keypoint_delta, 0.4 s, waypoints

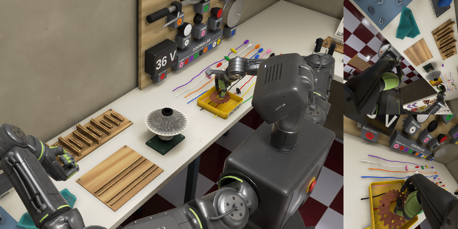R 255 1013 1398, -1 100 0, -18 0 98, 12, tips 17 27 107, 18 64 108, 6 44 70, -10 41 62, -21 40 56. L -200 743 747, 65 20 73, 4 -97 23, 0, tips 32 -78 94, 29 -110 121, 5 -40 64, -10 -37 59, -22 -38 55. Base. Camera 1067, 3 63 77, 100 -5 0

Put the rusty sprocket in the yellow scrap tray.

R502518499498501512502501489t499503497i501494498m500500499r500500499l500500500 L500500500t500500500i500500500m500500501r500500500l500501500 B500500500
